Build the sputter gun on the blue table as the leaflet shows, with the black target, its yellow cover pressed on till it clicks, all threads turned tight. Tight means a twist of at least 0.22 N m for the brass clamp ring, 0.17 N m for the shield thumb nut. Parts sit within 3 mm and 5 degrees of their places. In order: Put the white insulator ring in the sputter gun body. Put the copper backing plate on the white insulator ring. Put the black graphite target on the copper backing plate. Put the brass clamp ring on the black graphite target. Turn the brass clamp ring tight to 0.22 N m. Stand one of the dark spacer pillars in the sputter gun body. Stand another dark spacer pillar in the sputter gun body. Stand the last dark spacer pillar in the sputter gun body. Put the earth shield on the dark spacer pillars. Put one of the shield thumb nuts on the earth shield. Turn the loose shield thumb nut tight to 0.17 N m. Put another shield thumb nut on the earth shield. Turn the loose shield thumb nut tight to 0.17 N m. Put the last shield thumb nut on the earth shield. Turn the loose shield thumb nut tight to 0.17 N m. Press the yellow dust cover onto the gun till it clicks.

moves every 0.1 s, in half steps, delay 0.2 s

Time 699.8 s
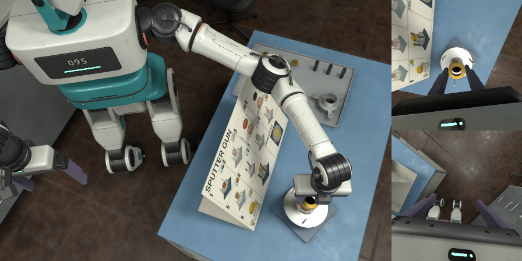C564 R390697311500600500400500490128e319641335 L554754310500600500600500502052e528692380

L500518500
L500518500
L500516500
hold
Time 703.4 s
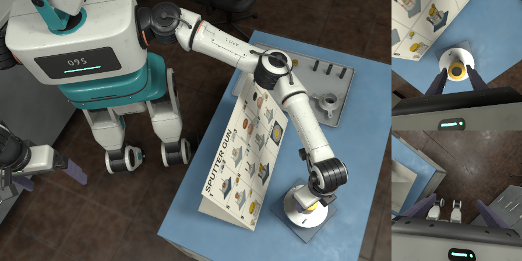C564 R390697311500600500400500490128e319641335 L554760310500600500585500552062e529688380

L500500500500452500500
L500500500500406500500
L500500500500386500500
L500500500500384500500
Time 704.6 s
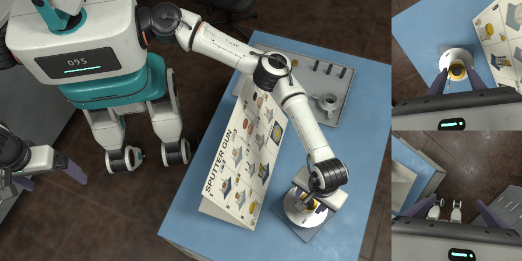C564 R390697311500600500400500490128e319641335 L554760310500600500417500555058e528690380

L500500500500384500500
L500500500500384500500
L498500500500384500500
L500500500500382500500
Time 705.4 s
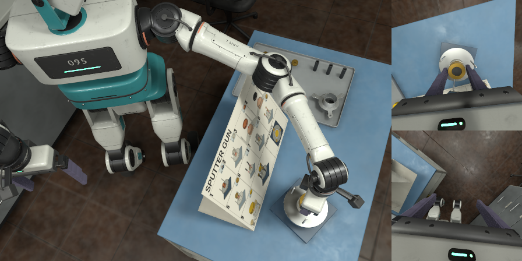C564 R390697311500600500400500490128e319641335 L554760310500600500472500404058e528691380

L500500500500382500500
L500500500500390500482
L500500500502432500500
hold
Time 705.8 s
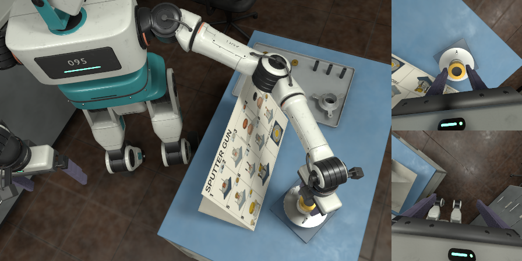C564 R390697311500600500400500490128e319641335 L554760310500600500554499416058e528692381

L500498500500496500500
hold
hold
L500500500500510500500
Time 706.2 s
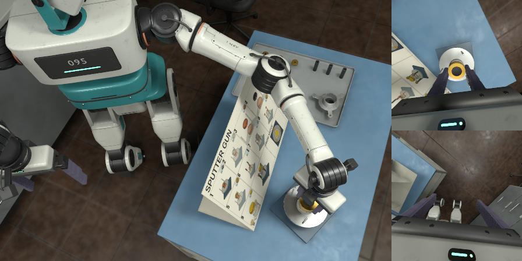C564 R390697311500600500400500490128e319641335 L554759310500600500563500422052e528692380

L500500500500550500500
L500500500500592500500
L500500500500612500500
L500500500500616500500
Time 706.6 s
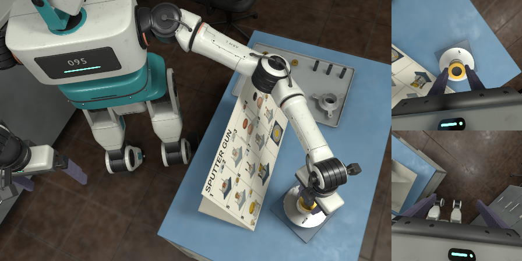C564 R390697311500600500400500490128e319641335 L554760310500600500541500409052e528692380

L500500500500618500500
L500500500500618500500
L500500500500616500500
L500500500500616500500
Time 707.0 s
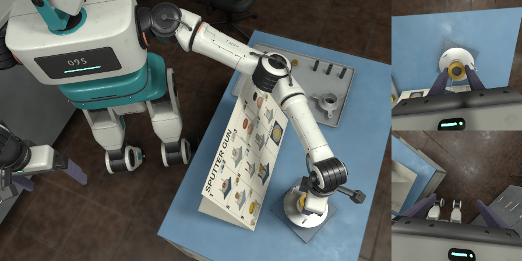C564 R390697311500600500400500490128e319641335 L554760310500600500447500415052e528691380

L500500500500618500500
L500500500500618500500
L500500500500616500500
L500500500500616500500
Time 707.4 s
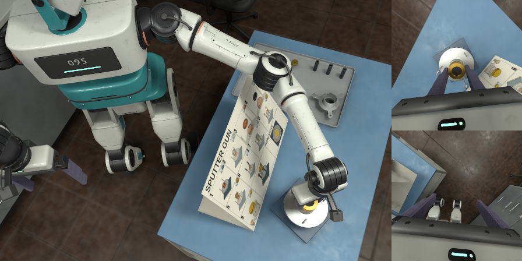C564 R390697311500600500400500490128e319641335 L554760310500600500403500476052e528690380

L500500500500618500500
L500500500500618500500
L500500500500616500500
L500500500500616500500
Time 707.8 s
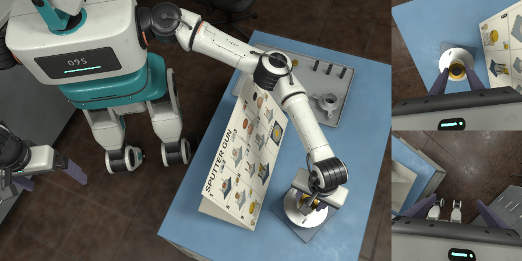C564 R390697311500600500400500490128e319641335 L554760310500600500427500568052e529689380

L500500500500618500500
L500500500500618500500
L500500500500616500500
L500500500500616500500
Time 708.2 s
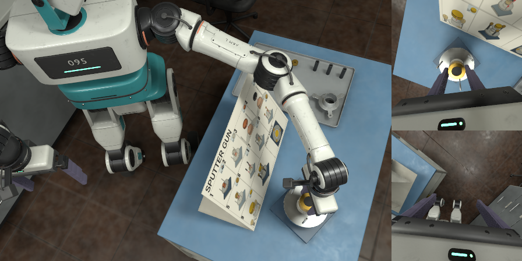C564 R390697311500600500400500490128e319641335 L554760310500600500506500600052e529689380

L500500500500618500500
L500500500500610500510
L500500500500568500506
L500500500500524500500
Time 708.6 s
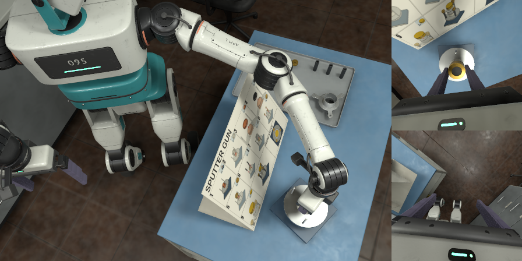C564 R390697311500600500400500490128e319641335 L554760310500600500579500561052e529688380

hold
hold
hold
hold
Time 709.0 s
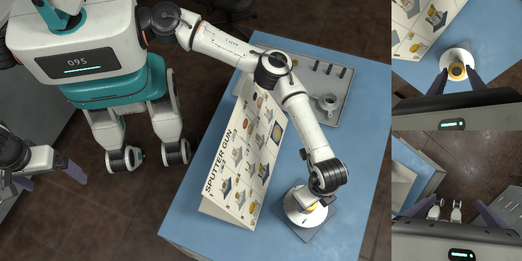C564 R390697311500600500400500490128e319641335 L554760310500600500585500552058e529688380

hold
L500500500500452500500
L500500500500402500500
L498500500500384500500
L498500500500384500500
L500500500500384500500
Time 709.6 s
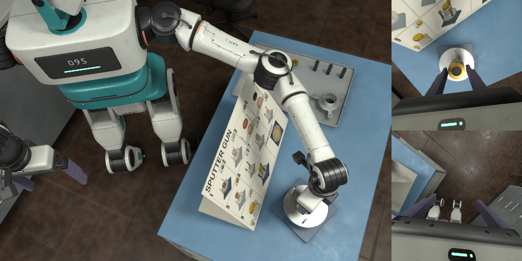C564 R390697311500600500400500490128e319641335 L554760310500600500553500585058e529688380

L500500500500382500500
L500500500500382500500
L500500500500384500500
L500500500500384500500
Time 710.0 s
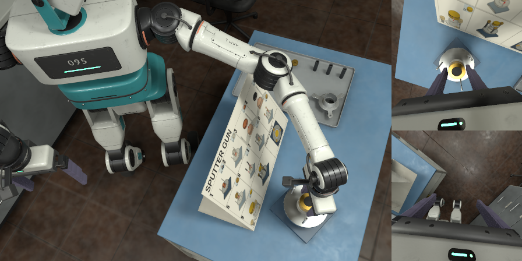C564 R390697311500600500400500490128e319641335 L554760310500600500468500595058e529689380

L500500500500382500500
L500500500500382500500
L500500500500384500500
L500500500500384500500
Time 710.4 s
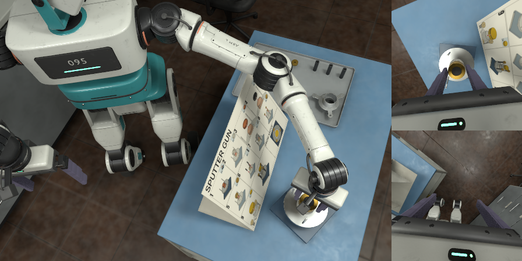C564 R390697311500600500400500490128e319641335 L554760310500600500411500546058e528690380

L500500500500384500500
L500500500500382500500
L500500500500382500500
L500500500500384500500
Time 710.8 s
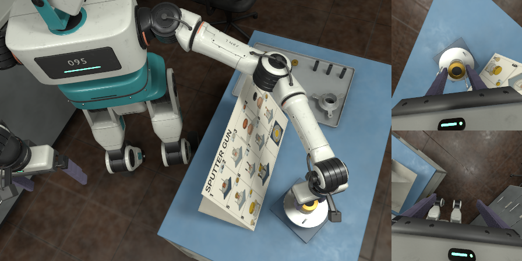C564 R390697311500600500400500490128e319641335 L554760310500600500413500451058e528690380

L500500500500384500500
L500500500500384500500
L500500500500382500500e498510498
L500500500502382500500
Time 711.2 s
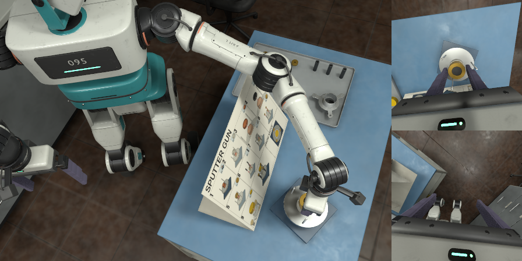C564 R390697311500600500400500490128e319641335 L554760310500600500482500402058e528691381

L500502500502392500482
L500500500500432500500
hold
L500498500500496500500
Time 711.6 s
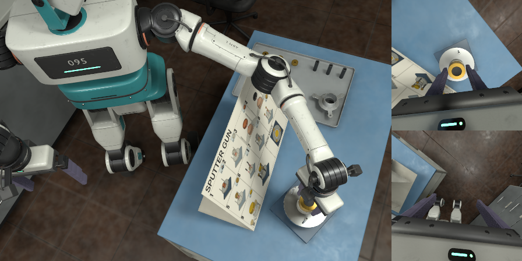C564 R390697311500600500400500490128e319641335 L554760310500600500559500420057e528693380

L500500500500508500500
L500500500500550500500
L500500500500594500500
L500500500500612500500
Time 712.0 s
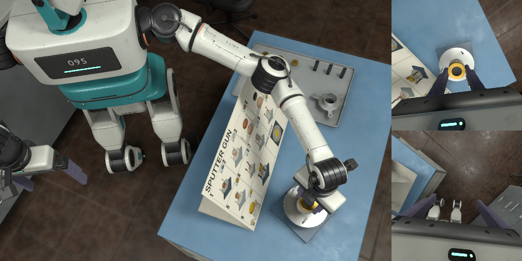C564 R390697311500600500400500490128e319641335 L554760310500600500557500418052e528693380

L500500500500616500500
L500500500500618500500
L500500500500618500500
L500500500500616500500
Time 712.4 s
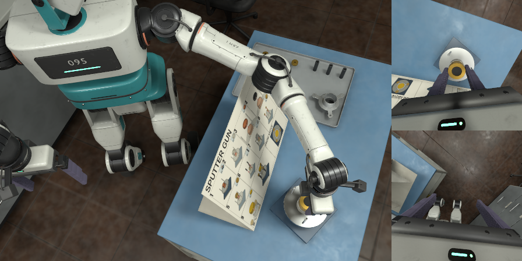C564 R390697311500600500400500490128e319641335 L554760310500600500477500403052e528692380

L500500500500616500500
L500500500498618500500
L500500500498618500500
L500500500500616500500
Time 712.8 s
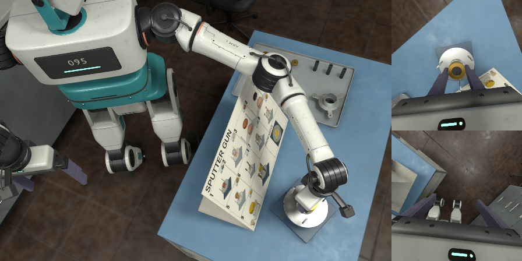C564 R390697311500600500400500490128e319641335 L554760310500600500411500455052e528691380

L500500500500616500500
L500500500500618500500
L500500500500618500500
L500500500500616500500
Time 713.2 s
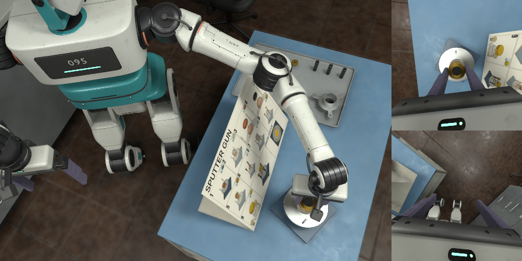C564 R390697311500600500400500490128e319641335 L554760310500600500409500540052e528690380

L500500500500616500500
L500500500500618500500
L498500500500618500500
L498500500500616500500
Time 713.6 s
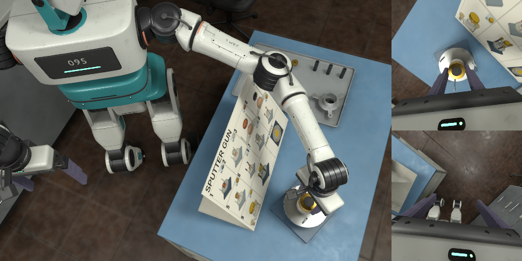C564 R390697311500600500400500490128e319641335 L554760310500600500473500596052e528689380

L498500500500616500500
L500500500500618500500
L500500500500610500510
L500498500500568500506
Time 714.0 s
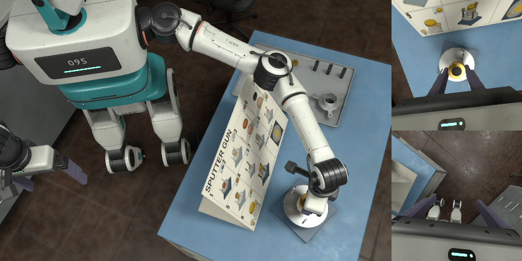C564 R390697311500600500400500490128e319641335 L554760310500600500547500588052e529689380

L500498500500524500500
hold
hold
hold
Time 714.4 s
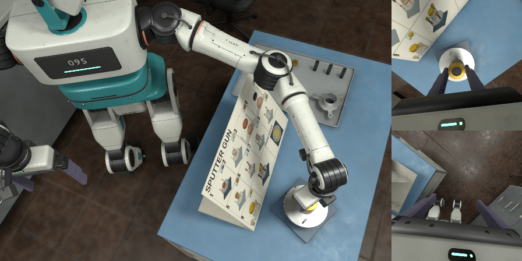C564 R390697311500600500400500490128e319641335 L554760310500600500585500552060e529688380

L500502500500492500500
L500502500500452500500
L498500500500408500500
L498500500500386500500
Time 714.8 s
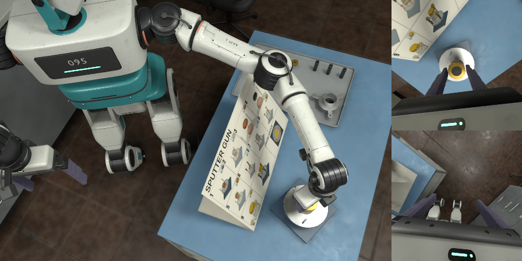C564 R390697311500600500400500490128e319641335 L554760310500600500584500554058e529688380

L500500502500382500500
L500500500500384500500
L500500500500384500500
L500500500500382500500
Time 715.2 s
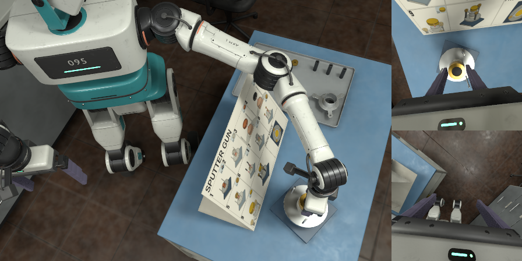C564 R390697311500600500400500490128e319641335 L554760310500600500511500599058e529689380

L500500500500382500500
L500500500500384500500
L500500500500384500500
L500500500500384500500
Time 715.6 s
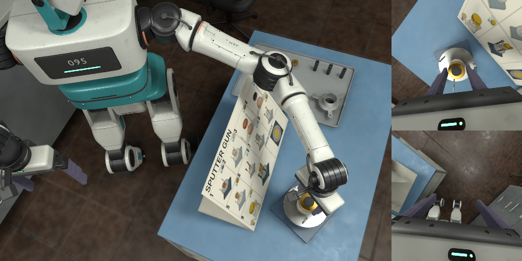C564 R390697311500600500400500490128e319641335 L554760310500600500431500572058e528690380

L500500500500382500500
L500500500500382500500
L500500498500384500500
L500500500500384500500
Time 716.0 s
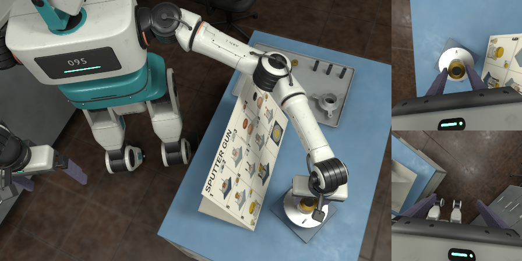C564 R390697311500600500400500490128e319641335 L554760310500600500400500492058e528690380

L500500500500382500500
L502500500500382498500
L500500500500384500500
L500500500500384500500
